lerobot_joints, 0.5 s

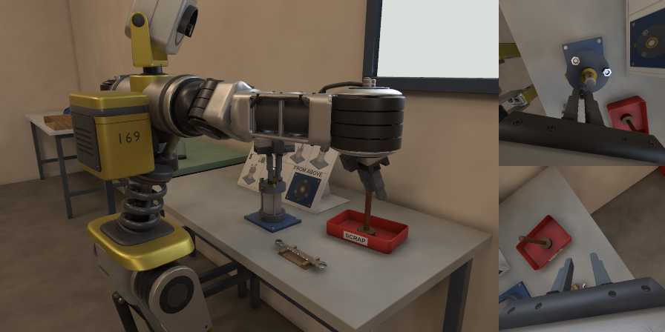R joints 56 93 -58 135 -113 79 72, 361 -378 199, 37 -18 -91, -45 -89 0, 32. L joints 88 7 -93 95 -92 87 149, 380 -46 159, 0 0 -100, 88 -48 0, 12. Torso joints 462. Base. Camera -364 -765 473, 64 72 -26, 74 -67 -2
{"right_j1.pos": 56.0, "right_j2.pos": 92.6, "right_j3.pos": -58.1, "right_j4.pos": 134.7, "right_j5.pos": -113.3, "right_j6.pos": 79.0, "right_j7.pos": 71.9, "right_grip.pos": 30, "left_j1.pos": 88.1, "left_j2.pos": 7.3, "left_j3.pos": -93.2, "left_j4.pos": 94.7, "left_j5.pos": -92.1, "left_j6.pos": 86.8, "left_j7.pos": 148.9, "left_grip.pos": 11, "t1.pos": 461.8, "forward.pos": 0.0, "left.pos": 0.0, "turn_left.pos": 0.0}

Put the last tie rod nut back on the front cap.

{"right_j1.pos": 56.0, "right_j2.pos": 92.7, "right_j3.pos": -58.1, "right_j4.pos": 134.7, "right_j5.pos": -113.3, "right_j6.pos": 79.0, "right_j7.pos": 71.9, "right_grip.pos": 30, "left_j1.pos": 87.6, "left_j2.pos": 7.3, "left_j3.pos": -93.7, "left_j4.pos": 94.7, "left_j5.pos": -92.7, "left_j6.pos": 86.3, "left_j7.pos": 148.9, "left_grip.pos": 0, "t1.pos": 461.8, "forward.pos": 0.0, "left.pos": 0.0, "turn_left.pos": 0.0}
